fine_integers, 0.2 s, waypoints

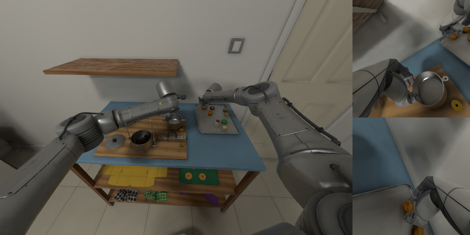R 875 -436 24, 7 -26 -96, 97 25 1, 18, tips 14 24 134, 17 70 135, 7 47 72, -11 44 64. L 730 -120 119, 0 1 -100, -99 11 1, 28, tips 15 -29 134, 25 -73 136, 6 -73 135, -11 -71 131. Base. Head -14 38. Camera 141 -23 553, 76 -19 -62, -24 -97 0
87492,-43553,2376,17778,23009,-2426,1800,1427,2411,13353,1683,6951,13497,737,4709,7239,-1056,4446,6400,73025,-12038,11892,-20916,23438,115,2794,1497,-2878,13418,2463,-7269,13563,623,-7314,13527,-1099,-7096,13115,0,0,0,-2413,6616

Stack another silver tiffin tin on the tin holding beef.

87497,-43558,2371,17774,23008,-2433,342,1409,2922,13292,1744,6512,13373,730,4709,7228,-1054,4449,6391,73653,-14859,9696,-20597,23756,-55,4714,1296,-1772,13422,2464,-8380,13574,623,-8417,13528,-1098,-8486,13112,0,1,-2,-2411,6616
